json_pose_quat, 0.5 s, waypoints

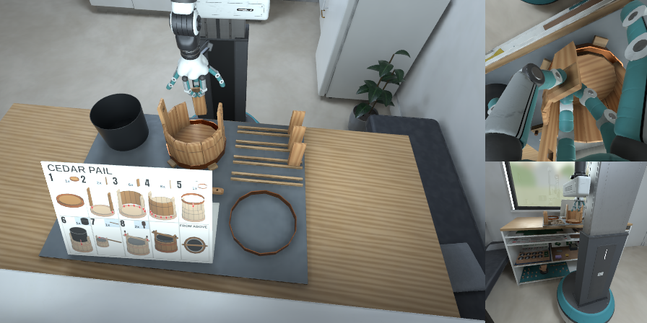R 406 -24 1001, 0 1 -100, 99 14 0, 7, tips 0 -13 146, 89 -29 145, 6 9 146, -6 9 146, -97 -31 142. Base. Camera 1164 150 1704, -56 -1 -83, -3 100 2
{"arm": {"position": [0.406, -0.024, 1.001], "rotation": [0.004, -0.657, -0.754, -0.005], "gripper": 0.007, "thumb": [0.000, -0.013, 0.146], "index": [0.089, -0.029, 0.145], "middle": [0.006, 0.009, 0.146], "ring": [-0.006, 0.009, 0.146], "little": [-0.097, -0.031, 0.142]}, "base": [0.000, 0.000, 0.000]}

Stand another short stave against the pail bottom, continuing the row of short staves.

{"arm": {"position": [0.408, -0.046, 0.995], "rotation": [0.001, -0.656, -0.755, -0.001], "gripper": 0.000, "thumb": [0.000, -0.001, 0.139], "middle": [0.000, 0.000, 0.139], "ring": [-0.001, 0.000, 0.140], "little": [-0.100, -0.032, 0.140]}}
